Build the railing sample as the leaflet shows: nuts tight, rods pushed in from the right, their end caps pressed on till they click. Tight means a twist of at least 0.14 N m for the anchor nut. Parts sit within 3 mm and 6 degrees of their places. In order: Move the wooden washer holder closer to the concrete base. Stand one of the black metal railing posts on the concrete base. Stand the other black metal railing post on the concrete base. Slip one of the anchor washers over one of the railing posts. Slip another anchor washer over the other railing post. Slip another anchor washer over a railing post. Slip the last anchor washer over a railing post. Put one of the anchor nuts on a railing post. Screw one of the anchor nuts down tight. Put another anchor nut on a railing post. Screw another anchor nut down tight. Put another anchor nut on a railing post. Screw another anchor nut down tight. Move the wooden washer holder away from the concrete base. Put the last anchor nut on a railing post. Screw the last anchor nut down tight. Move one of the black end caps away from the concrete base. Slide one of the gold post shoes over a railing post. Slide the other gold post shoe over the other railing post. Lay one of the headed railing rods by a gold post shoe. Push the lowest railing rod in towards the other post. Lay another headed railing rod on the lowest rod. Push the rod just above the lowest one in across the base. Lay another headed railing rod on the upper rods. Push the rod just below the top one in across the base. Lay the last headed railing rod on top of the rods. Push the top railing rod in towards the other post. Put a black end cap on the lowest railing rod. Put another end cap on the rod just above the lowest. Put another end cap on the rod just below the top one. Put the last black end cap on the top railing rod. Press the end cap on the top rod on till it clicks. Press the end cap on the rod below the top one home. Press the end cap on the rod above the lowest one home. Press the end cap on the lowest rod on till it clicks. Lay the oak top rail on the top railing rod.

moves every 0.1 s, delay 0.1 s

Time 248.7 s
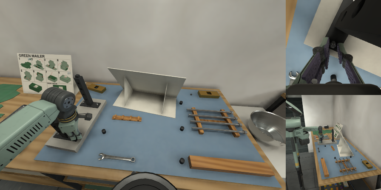C542 R422621317482598503461490591017e416564226

R499500501509450498500
R498499501509449499500
R498499500509450499500
R499500500507460499500
R499500500504481499500
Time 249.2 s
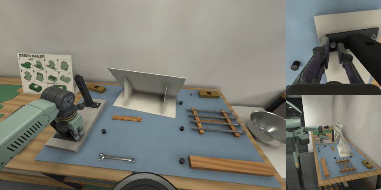C542 R421621317482598503403482516017e416564227

R500500500
R500500500500500500500
R500500500500500500495
hold
hold
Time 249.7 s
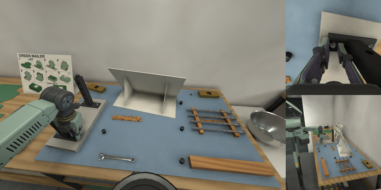C542 R421621318482598503402482499017e416564226

hold
R501500500497512501497
R501500500494533501500
R502500499492546501496
R502500499491550502509
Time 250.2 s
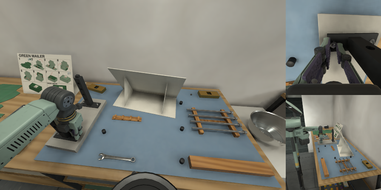C542 R421621317482598503404482522013e416564227

R501500499490551502500
R501500499490551502490e500502501
R500500499491550502500
R500500499491550502500
R499500499491550502500
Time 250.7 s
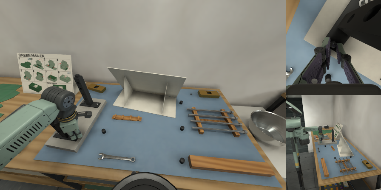C542 R422620317482598503465491593012e416564226

R499500499491551502500
R499500499491551502510
R498499500490551502500
R498499500490551502494
R499500499491550502495e499505498
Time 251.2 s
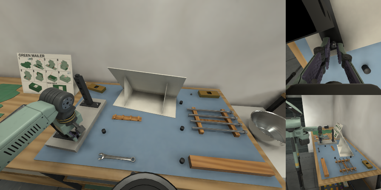C542 R422620316482598503557508582018e416564225

R499500499491551502500
R499500499490550501500
R499500499492539501497
R500500499496520501500
R500500500501492500504
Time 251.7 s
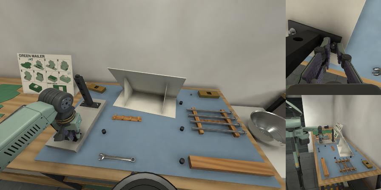C542 R421621315482598503598518505013e416565225

R501500500506466499500
R502500501509450498500
R502500501510445498500
R501501501510446499500
R501501502510447499500e499504501
